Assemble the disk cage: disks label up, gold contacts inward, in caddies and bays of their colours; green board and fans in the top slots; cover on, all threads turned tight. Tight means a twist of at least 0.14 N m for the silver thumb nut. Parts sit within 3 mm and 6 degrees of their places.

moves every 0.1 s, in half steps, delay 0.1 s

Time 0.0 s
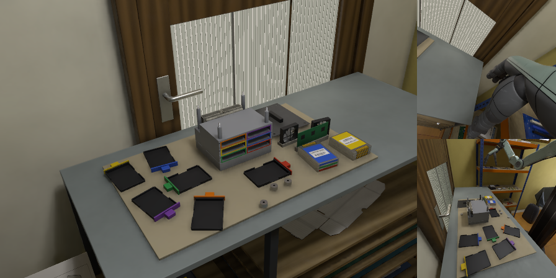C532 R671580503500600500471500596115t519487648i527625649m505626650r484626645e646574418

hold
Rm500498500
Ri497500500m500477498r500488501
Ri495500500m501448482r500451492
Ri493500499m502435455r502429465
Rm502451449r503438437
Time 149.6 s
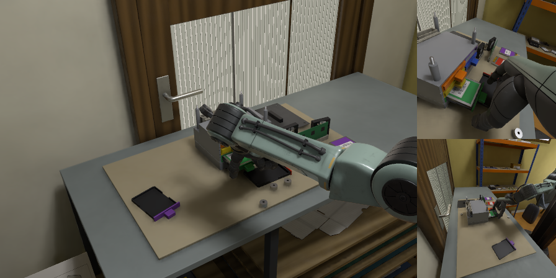C532 R517650456483594530586500550055t519505648i519609650m507551593r487548579e566591363

Rt500507500i500498500
R500500500t500509500i500494500
Rt500511500i500491500
R499500502t500511500i500489500
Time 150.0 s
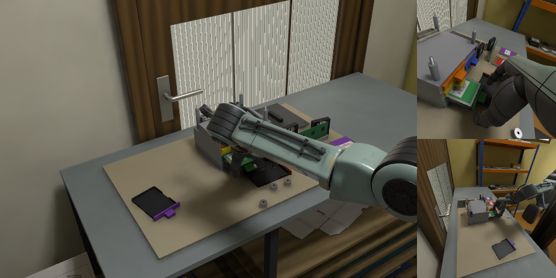C532 R517650455483594530586500550046t519513648i519604650m507552590r487548580e566591363

R499500502t500509500i500489500
R499500502t500502500i500489500
R499500504t500501500i500495500
R495498507t500498500i500499500
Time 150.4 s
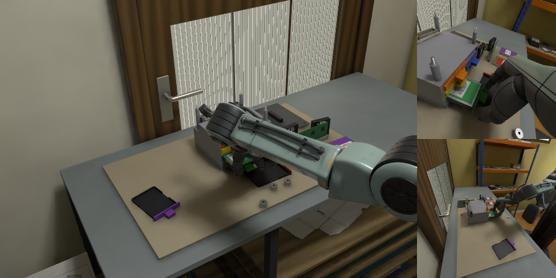C532 R517650456483594530586500550031t519522649i520591650m507552590r487548580e566591363

R490498515t501507499i501494499m500500498r500500499
R485498527t502515498i502485498m501500496r500500496
R480496535t504520496i503480496
R477496538t504517497m500500496r500500496
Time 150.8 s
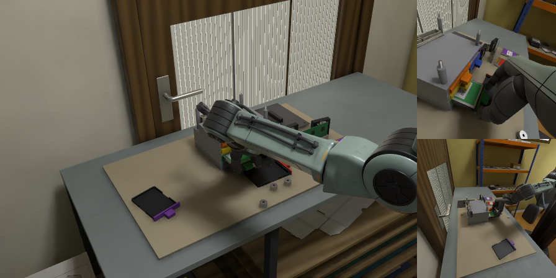C532 R515650459484594529587500550022t517528648i519587649m508552587r487548577e564589366

R474496539t503507499i502490498m500500496r500500497
R473496541t502502501i500496500m500500496r500500497
R476496536t502499501i500499501m500500496r500501497
R480496531t502498501i500499501m500500496r500501497
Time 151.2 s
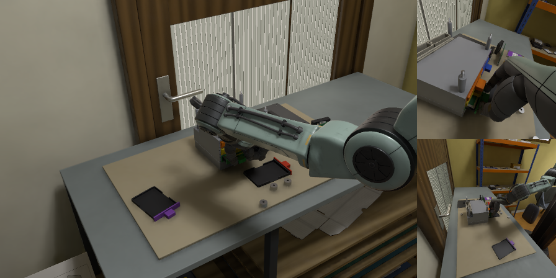C532 R511650466484594529587500550011t518535647i520580649m508552582r487548573e558584372

R484498526t502499501m500501497
R486498520t502498501i500499500m500501500r500501499
R490498515m500501502r500500501
Rm500500504r500500503
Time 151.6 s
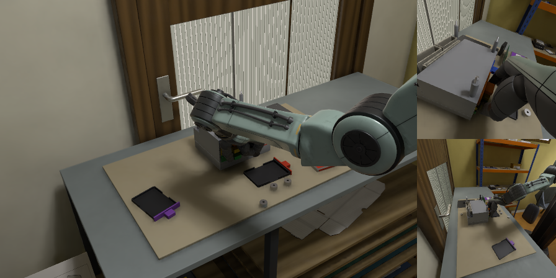C532 R509650469484594529587500550013t518534648i520580649m508553580r487550571e555580376

Ri500500501m500500504r500499504
Rt502498501m500500504r500499504
R495496507i500501501
R503494493t502495501i500504500m500500503r500500502
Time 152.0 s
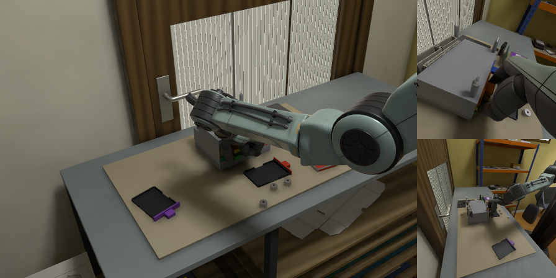C532 R509650469484594529587500550013t518533648i520580650m508553584r487549575e554580376

R516492476t502490501i500509500r500500503
R545488468500504500500t500487500i499512500m500500503r500500504
R574484470500508500500t500490500i499510500m499500503
R603488499500510500500
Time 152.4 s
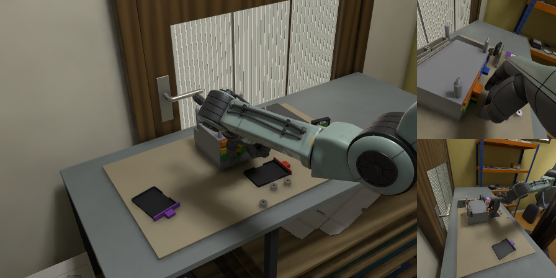C532 R515647465484594530588500548029t519523649i520590650m508553587r487548579e560585371

R624496529500510500500m500500502
R632502540501510498500t500499500m500500501
R630504540501508498500
R619506531501508498500
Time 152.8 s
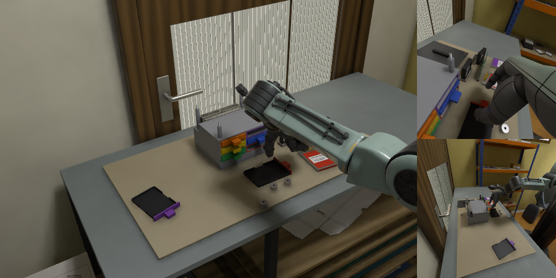C532 R542646470486594531591500542034t519519649i519593650m508552590r487549580e574592367

R605510521501508498500
R577510512503506499500
R549508506503504499500
R523506502
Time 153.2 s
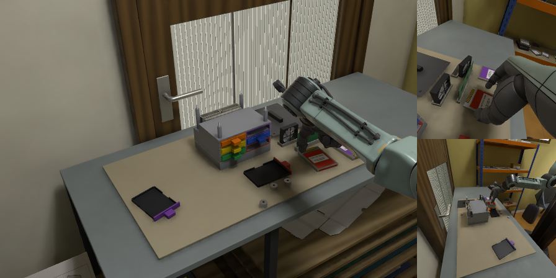C532 R562648474487594532592500538035t519519649i519593650m508552590r487549580e583595365

hold
hold
hold
R500514500
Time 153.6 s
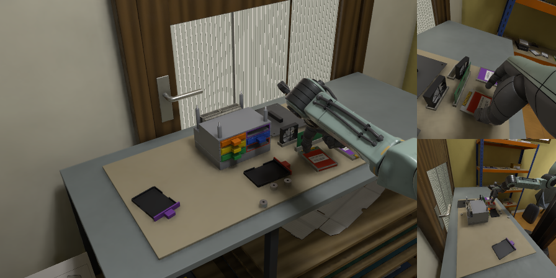C532 R564649474488594532593499537035t519519649i519593650m508552590r487549580e584596364

R499528502500502500500
R499532502
R500528500
R501516498
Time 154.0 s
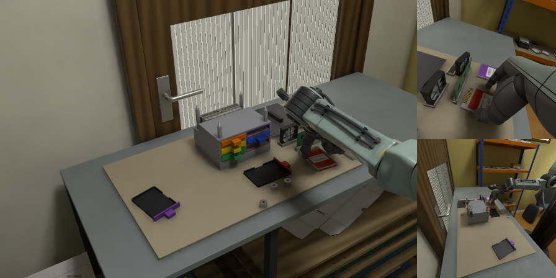C532 R564654475488594532593499537035t519519649i519593650m508552590r487549580e584595365

hold
R501502498
hold
hold
hold
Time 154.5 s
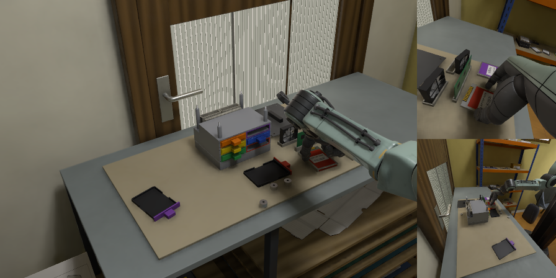C532 R564656474488594532593499537035t520519649i519593650m508552590r487549580e584595365

Rt500504500i500496500
Rt500505500i500495500
Ri500495500
Rt499505500i500495500
Rt499505500i500494500
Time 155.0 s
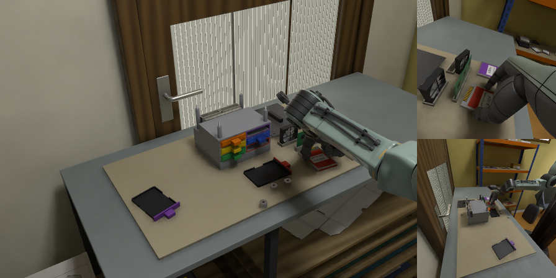C532 R564655474488594532593499537030t520522649i520590650m508552590r487549580e584595365

Ri500494500
Rt499505500i500494500
Rt499505500i500498500
Rt499502499i500497499
Rt500508498i501490498m500500498r500500498
Rt500515496i502483496m500500496r500500496
Rt501520496i503479495
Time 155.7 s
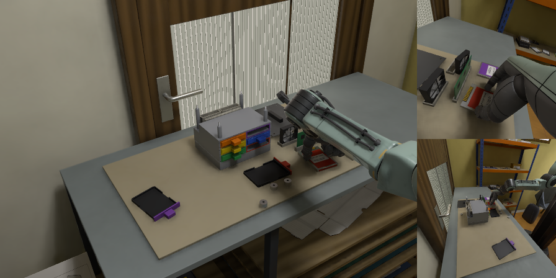C532 R564655474488594532593499537026t520524649i520587650m508552589r487549580e584595365

Rm500500496r500500496
Rm500500496r500500497
Rm500500496r500500497
Rm500500496r500501497
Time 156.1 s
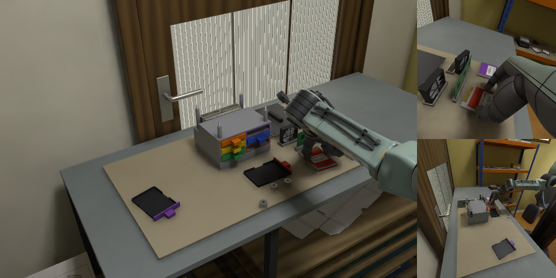C532 R564655474488594532593499537026t520524649i520586650m508553584r487549575e584595365

hold
R498494499m500500496r500501497
R498478499498498499500
R487466495500486500500t500517496i502482496m500500497r500501497
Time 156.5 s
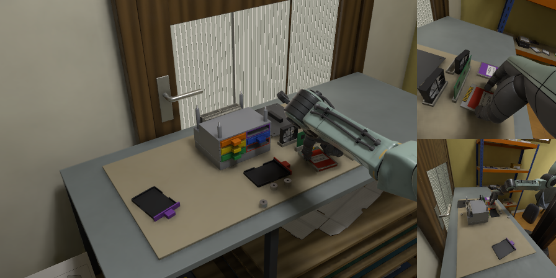C532 R564655474488594532593499537026t520524649i520586650m508553580r487550571e584595365

R471470487499470502500t500512498i501488498m500501498r500501497
R456480476497454501500t500511498i501489498m500501498
R445486470497440501500t501513498i502487498r500501499
R441492469497434501500t501515497i502485497
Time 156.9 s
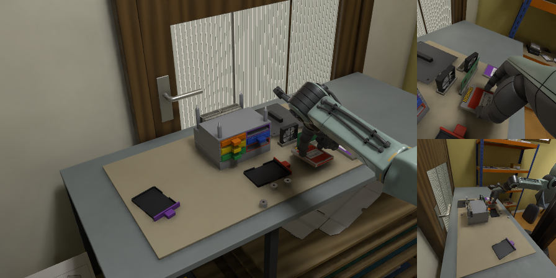C532 R558649471482594527583500555026t520524649i520586650m508553576r487551568e586597360

R441496469497432501500t501516497i502483496
R441498469497432501500t501518496i502481495
R443498470496432500500t501520496i503479495
R447500475496434500500
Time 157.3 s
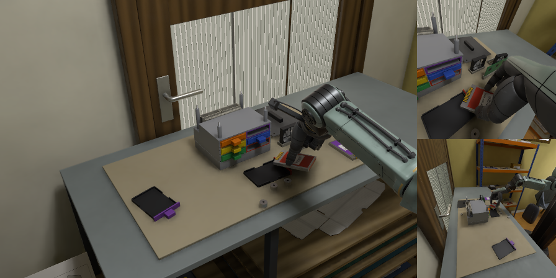C532 R544648464472595513546502589026t520524649i519586650m508554576r487551568e591600351

R452500486497438501500
R457502494498440499500
R463504501498440499500
R469504507498444499500
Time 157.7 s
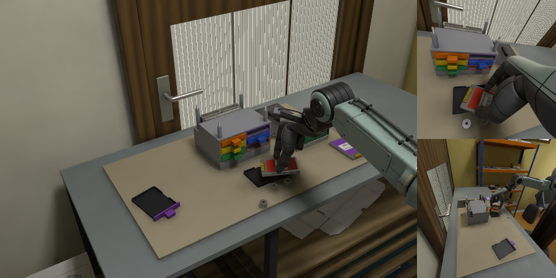C532 R534648459471596496500504600026t520524649i520586650m508554576r487551568e591600353

R475502514498448499500
R479502515498456499500
R486502514497468501500
R494502510497480501500
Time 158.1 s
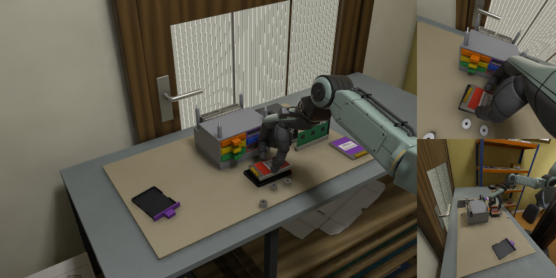C532 R528650461476596485462505592026t520524649i520586650m508554576r487551568e589597363

R499500504
hold
hold
hold
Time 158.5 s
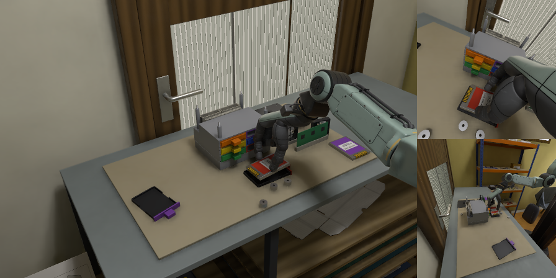C532 R527650462477596481453506588026t520524649i520586650m508554576r487551568e588595367

R500506500499502504500
R500514500496502505500
R501514498
R500512500499500502500
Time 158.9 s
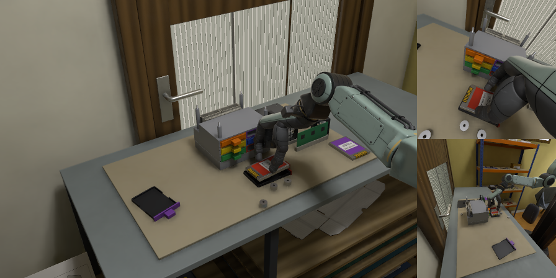C532 R527651462475595480454506589026t520524649i520586650m508554576r487551568e588595367

R496508500
R493502502
R495500502499500502500
R497502501498500506500
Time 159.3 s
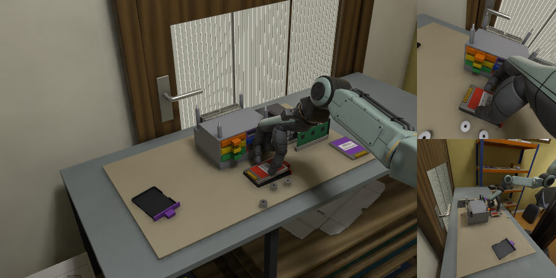C532 R526653462474595480454506589026t520524649i520585650m508554576r487551568e588595368

R502504501497500507500
R504504500497500507500
R503504499502502507500
R501504498505500504500
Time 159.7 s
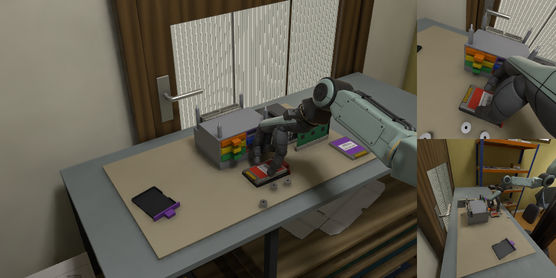C532 R526654462470593478454506588026t520524649i520586650m508554576r487551568e589595368

R501506498507500505500
R501504498507500505500
hold
R500502500502500501500
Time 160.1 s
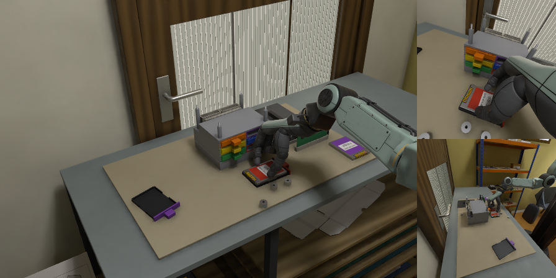C532 R526655462466592482454500589026t520524649i520585650m508554576r487551568e590596366

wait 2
Ri502481495
R498500499t500512498i501490498m500500503r500499502
Rt500495500i500508500m500499507r500499506
R500498500t500483500i500520500m500499512r500497511
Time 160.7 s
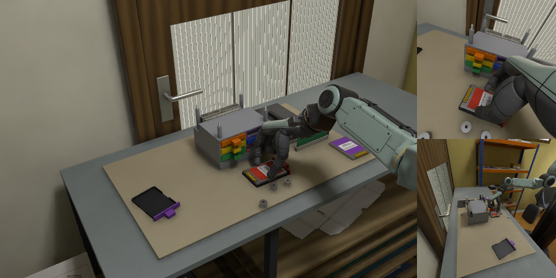C532 R526655462466593483454499589026t519524649i520585650m508554576r487551568e590596365

R500488500t500480500i500523500m500499510
R501476496t500483499i500516499m500500507r500499506
R509466487501500496500t500494499i500505499
R523468474503500493500r500500501
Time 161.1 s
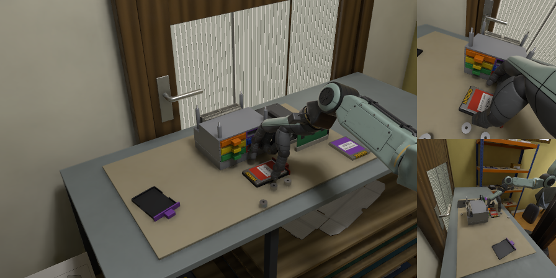C532 R526652461466593483454499589054t519506649i520607650m508552588r487548579e590596365

R548482476507498488500
R569500488508498484500
R553512523507498481500
R523516552506498483500
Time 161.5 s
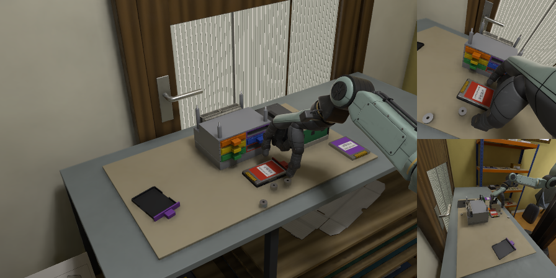C532 R536648457474596488453499588056t519505648i520607650m508552589r487548580e593599358

R498512555504498489500
R490508537502500494500
R492502516
hold
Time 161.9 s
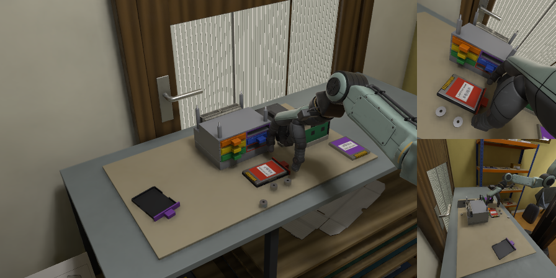C532 R538651467483598490452500588056t519505648i520607650m508552589r487548580e591596366

hold
hold
hold
hold
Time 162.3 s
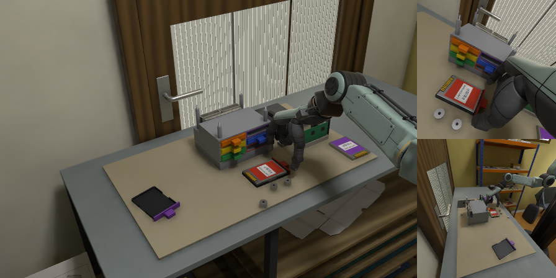C532 R538651467483598491453500588056t519505648i520607650m508552589r487548580e591596366

R500500500
R500500500
hold
hold
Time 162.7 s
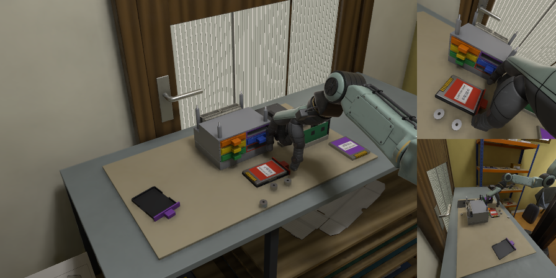C532 R538651468483598491453500588056t519505648i520607650m508552589r487548580e591596366

R500514500
R500526500501498498500
R500528500
R500524500
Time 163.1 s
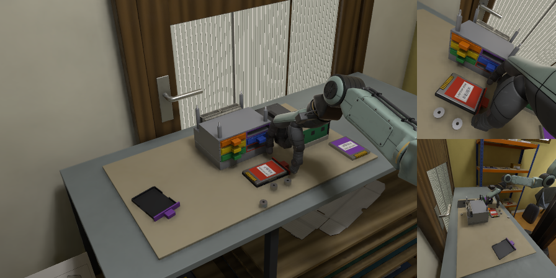C532 R538654468483598491452500588056t519505648i520607650m508552589r487548580e591596366

R500514500
R500504500
hold
hold
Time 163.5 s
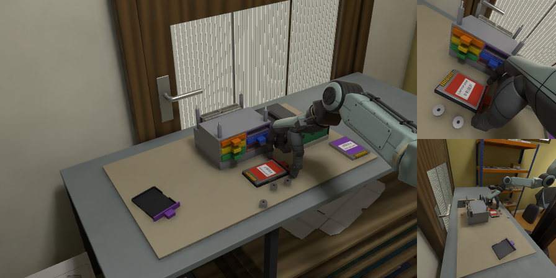C532 R538657468484598491452500588056t519505648i520607650m508552589r487548580e591596367

Rt500506500i500495500
Rt500507500i500494500
Ri500494500
Rt500507500i500494500
Ri500494500
Rt500502500i500499500
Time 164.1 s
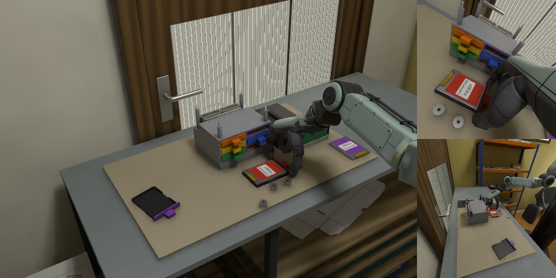C532 R538657468484598491452500588049t519509648i519601650m508552589r487548580e591596367

Rt500514500i501487500m500500499r500500499
Rt501528498i502474498m500500496r500500496
Rt503538495i504464494
Rm500500496r500500496
R500504500t502539493i504465493m500500496r500500497
Rm500500496r500500497
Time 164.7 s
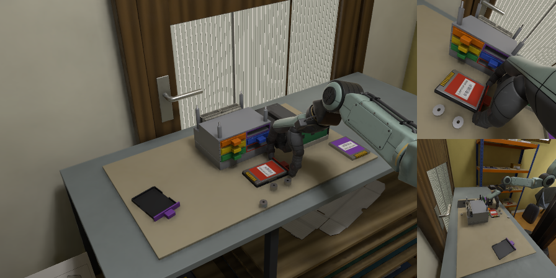C532 R538657468484598491452500588046t520510649i519599650m508552585r487548576e591596367

Rm500500496r500500497
Rm500500496r500501497
hold
Rm499499505r500500498
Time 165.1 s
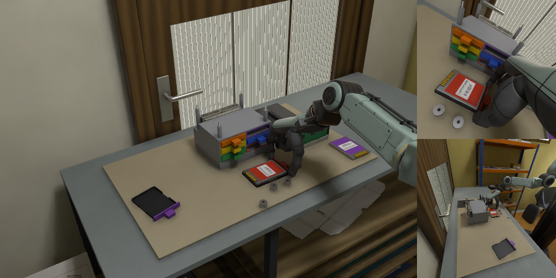C532 R538657468484598491452500588046t519511649i519599650m508553580r487549572e591596367

Rm500501507
Rm500501507r500500499
Rm500501508
Rm499502508
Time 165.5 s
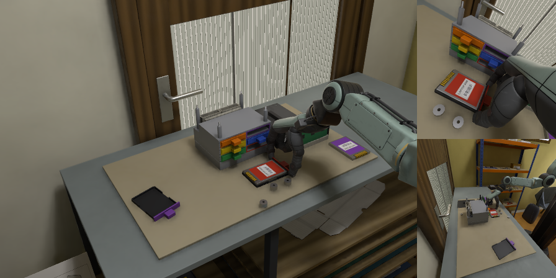C532 R538657468484598491452500588046t519511649i519599650m508553586r487549570e591596367

Rm499502508
Rm499503508
Rm500503508
Rm500504508
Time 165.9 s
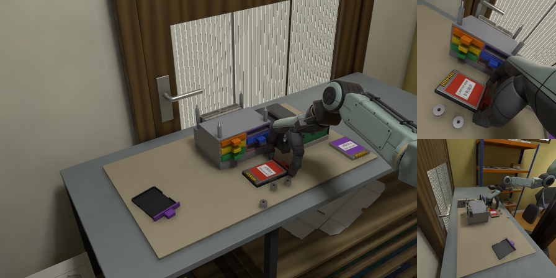C532 R538657468484598491452500588047t519511649i519599650m507554595r487549570e591596367

Rm500504508
Rm500505508
hold
hold
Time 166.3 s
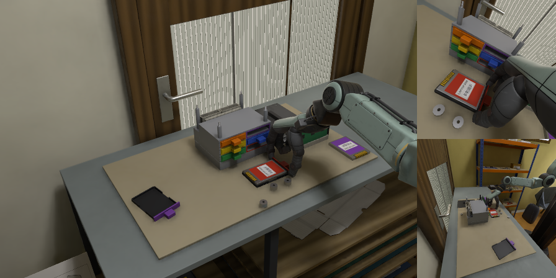C532 R538657468484598491452500588049t519511649i519599650m507559605r487549570e591596367

Rm500493500
Rm499503506
Rm499504506
Rm499506508
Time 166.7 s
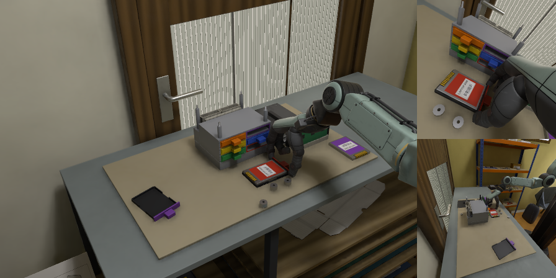C532 R538657468484598491452500588048t519511649i519599650m507557609r487549570e591596367

Rm499502505
Rm500501504
Rm500501504
Rm500501504
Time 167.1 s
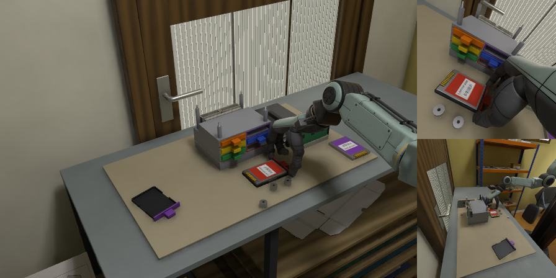C532 R538657468484598491452500588051t519511649i519599650m506564617r487549570e591596367

hold
hold
Rm501493501
hold
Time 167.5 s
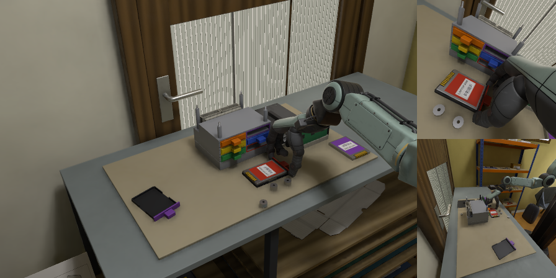C532 R538657468484598491452500588052t519511649i519599650m506564621r487549570e591596367

hold
Rm501493500
Rm501493500
Rm501493500
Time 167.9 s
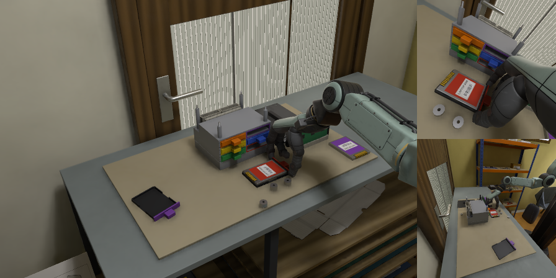C532 R538657468484598491452500588047t519511649i519599650m507555622r487549570e591596367

hold
hold
hold
Rm499499503
hold
